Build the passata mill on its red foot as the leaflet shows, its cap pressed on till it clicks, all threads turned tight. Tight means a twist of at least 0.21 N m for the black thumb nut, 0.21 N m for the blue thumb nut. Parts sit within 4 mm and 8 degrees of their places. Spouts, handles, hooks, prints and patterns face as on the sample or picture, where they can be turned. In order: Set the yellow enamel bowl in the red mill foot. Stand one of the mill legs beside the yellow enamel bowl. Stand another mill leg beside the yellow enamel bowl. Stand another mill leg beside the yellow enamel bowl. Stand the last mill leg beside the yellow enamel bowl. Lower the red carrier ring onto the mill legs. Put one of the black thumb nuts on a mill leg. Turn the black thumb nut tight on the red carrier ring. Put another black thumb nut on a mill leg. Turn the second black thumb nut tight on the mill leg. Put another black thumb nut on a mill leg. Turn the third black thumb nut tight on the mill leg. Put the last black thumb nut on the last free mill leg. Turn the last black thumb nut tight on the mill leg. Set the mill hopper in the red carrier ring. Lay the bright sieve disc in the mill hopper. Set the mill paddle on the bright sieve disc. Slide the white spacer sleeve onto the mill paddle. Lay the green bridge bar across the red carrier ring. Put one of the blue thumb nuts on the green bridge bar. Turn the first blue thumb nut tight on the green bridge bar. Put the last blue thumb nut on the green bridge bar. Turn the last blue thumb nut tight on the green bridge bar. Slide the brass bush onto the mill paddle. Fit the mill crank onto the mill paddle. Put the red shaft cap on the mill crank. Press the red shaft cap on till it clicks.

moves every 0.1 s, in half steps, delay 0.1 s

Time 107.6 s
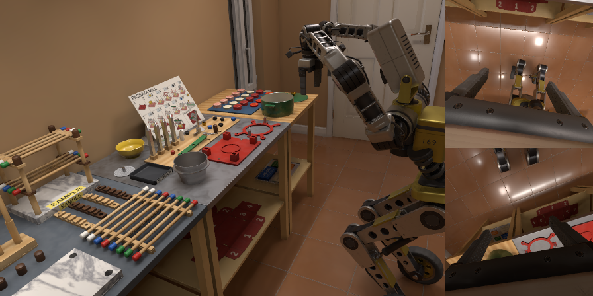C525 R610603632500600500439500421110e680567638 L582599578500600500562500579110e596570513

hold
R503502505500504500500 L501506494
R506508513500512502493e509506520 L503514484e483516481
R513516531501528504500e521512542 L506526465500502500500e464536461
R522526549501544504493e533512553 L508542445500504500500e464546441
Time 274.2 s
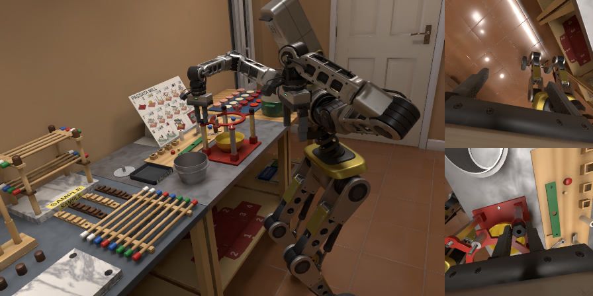C525 R468631602499600499421500562027e509579662 L547597472500600500481500598110e598576433

R504500503500610498500
R504500503500608498500e502490498
R502500500500608498500
R502500500500610498500
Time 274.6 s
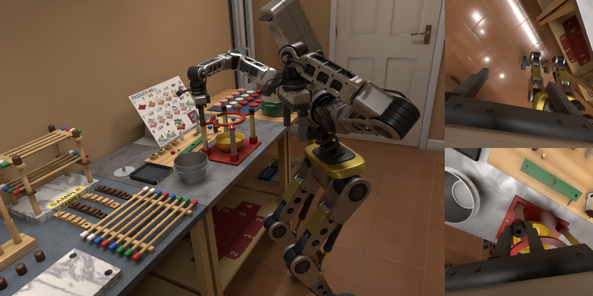C525 R468631602499600500493500600027e509577662 L547597472500600500481500598110e598576433

R502500500500610500500
R502500500500608500500e505486497
R502500500500608500500
R502500500500608498500
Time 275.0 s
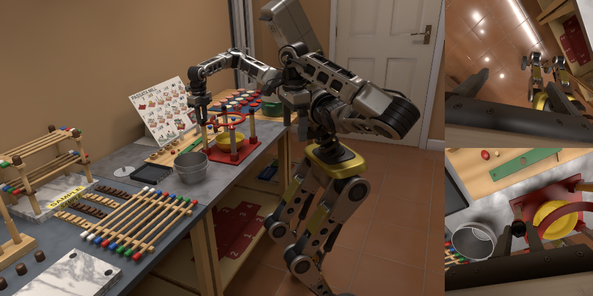C525 R468631602499600500569501572027e510575661 L547597472500600500481500598110e598576433

R500500500500600498500
R500500500500584500500
R500500500500550500500
hold
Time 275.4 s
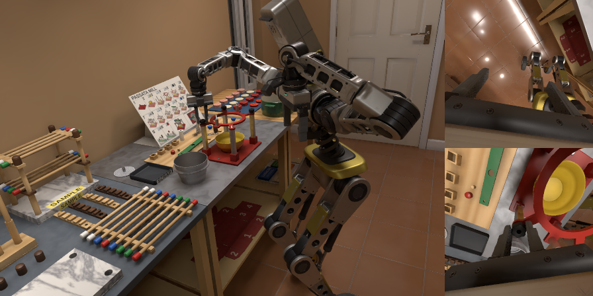C525 R468631602499600500600501506027e510574661 L547597472500600500481500598110e598576433

hold
hold
R500500500500500498510
R500500500500500498509
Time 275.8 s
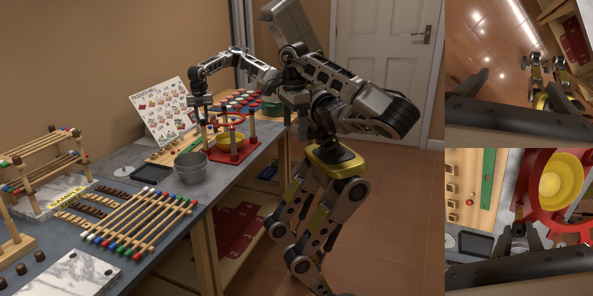C525 R468631602499600500600501499027e510574661 L547597472500600500481500598110e598576433

hold
hold
hold
hold
hold
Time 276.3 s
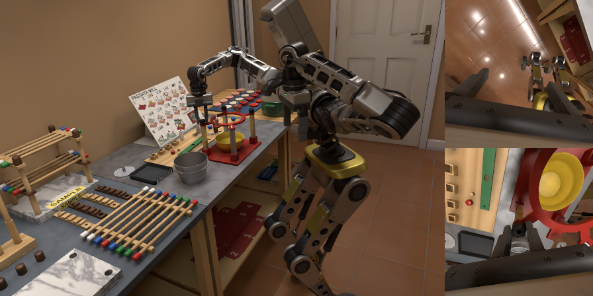C525 R468631602500600500600500499027e510574661 L547597472500600500481500598110e598576433

hold
R500500500500480500500e502494498
R500500500500446500500
R500500500500418500500
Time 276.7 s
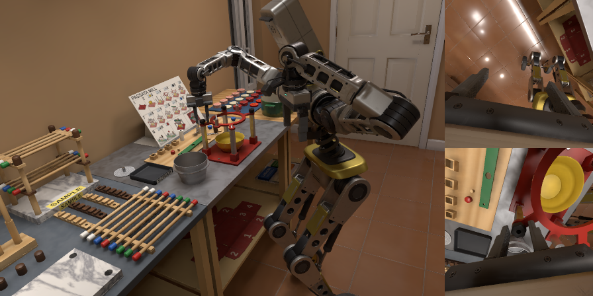C525 R468631602500600500599500511036e510573661 L547597472500600500481500598110e598576433

R500500500500402500500
R500500500500394500500e499506504
R500500500500390500500
R500500500500390500500
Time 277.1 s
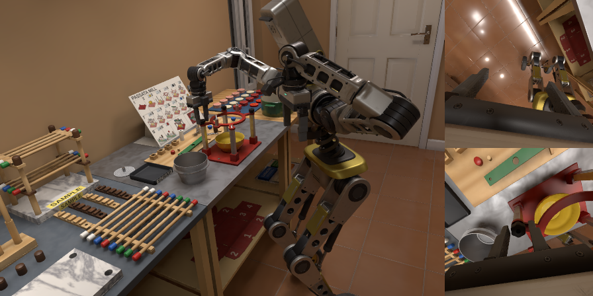C525 R468631602500600500572500569036e510575661 L547597472500600500481500598110e598576433

R500502500500392500500
R500502500500392500500e500506502
R500500500500392500500
R500498500500390500500
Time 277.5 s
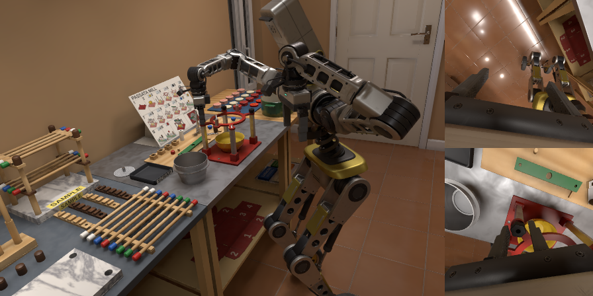C525 R468632602500600500487500599036e509577662 L547597472500600500481500598110e598576433

R500500500500390500500e500504502
R500500500498392500500
R500500500500392500500
R500500502500392500500
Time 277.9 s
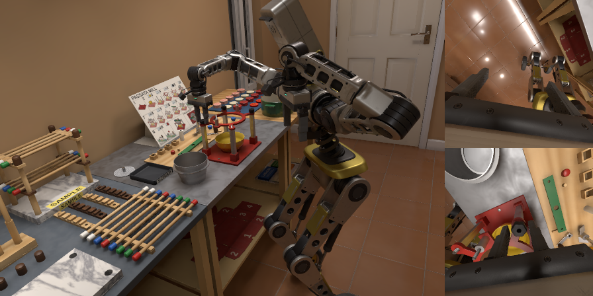C525 R468631602500600500418500557036e509578662 L547597472500600500481500598110e598576433

R500500500500390500500e498504500
R500500500500390500500
R500500498500392500500
R500500500500392498500
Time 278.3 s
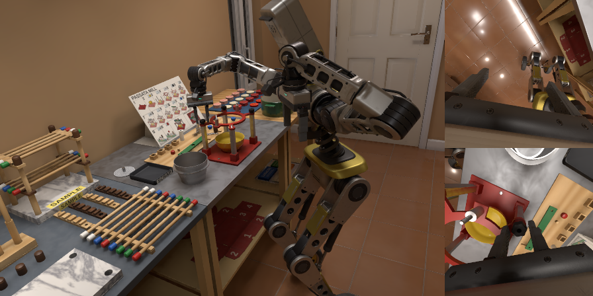C525 R468631602500600500401500487036e508580662 L547597472500600500481500598110e598576433

R500500500500392500500e500502500
R500500500500392500500
R500500500500390500500
R500500500500390500500
